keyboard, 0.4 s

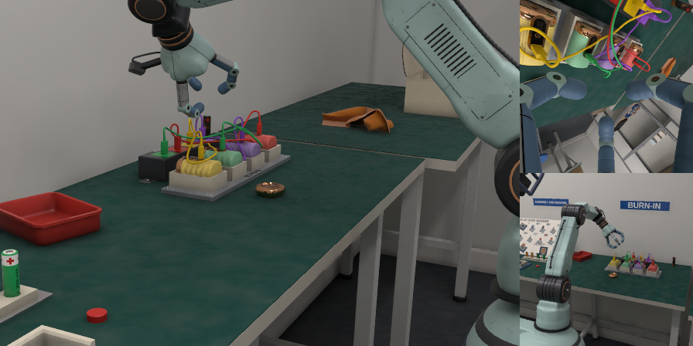R -89 212 1327, 30 74 60, 35 -67 65, 44, tips 0 -30 133, 26 15 132, -26 15 133. Base. Camera 381, 1 26 97, 100 -3 0

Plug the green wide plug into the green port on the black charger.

> d64 r26 s29 x1
